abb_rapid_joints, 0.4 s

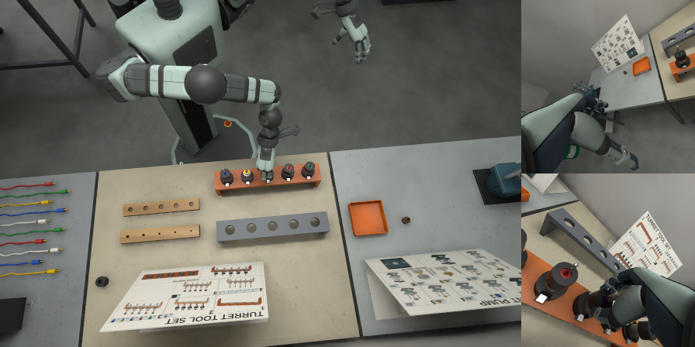R joints 118 -17 47 91 74 -12 63, 479 -46 147, 0 0 -100, 57 -82 0, 26, tips 12 19 104, 20 58 106, 5 59 105, -8 36 47. L joints 156 -14 -59 124 -56 -11 -15, 430 346 354, 0 0 -100, -100 0 0, 81, tips 13 10 103, 18 -89 104, 3 -89 105, -11 -90 102. Torso joints 759. Base. Camera 711 -310 1087, -24 24 -94, 71 71 0
T_ROB_R: MoveAbsJ [117.9,-17.2,47.0,91.3,74.3,-11.8,63.3], vmax, fine, tool0;
T_ROB_R: g_MoveTo 26.4;
T_ROB_R: Set_thumb [12.1,19.3,104.2];
T_ROB_R: Set_index [20.1,58.0,105.6];
T_ROB_R: Set_middle [4.9,58.7,105.3];
T_ROB_R: Set_ring [-8.4,36.0,46.7];
T_ROB_L: MoveAbsJ [155.8,-14.5,-59.0,123.9,-56.1,-11.1,-15.0], vmax, fine, tool0;
T_ROB_L: g_MoveTo 80.6;
T_ROB_L: Set_thumb [12.6,10.3,103.3];
T_ROB_L: Set_index [17.7,-89.0,104.3];
T_ROB_L: Set_middle [3.4,-89.5,105.3];
T_ROB_L: Set_ring [-10.5,-90.1,102.1];
Set_torso [759.0];
Set_base [0.0,0.0,0.0];

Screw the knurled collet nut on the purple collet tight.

T_ROB_R: MoveAbsJ [117.6,-17.8,47.0,89.9,74.9,-13.2,63.5], vmax, fine, tool0;
T_ROB_R: g_MoveTo 25.8;
T_ROB_R: Set_thumb [12.1,18.3,104.2];
T_ROB_R: Set_index [20.1,58.1,105.7];
T_ROB_R: Set_middle [4.9,58.8,105.4];
T_ROB_R: Set_ring [-8.4,35.6,47.0];
T_ROB_L: MoveAbsJ [155.8,-14.4,-59.1,123.9,-56.1,-11.1,-15.1], vmax, fine, tool0;
Set_base [0.1,0.3,0.0];
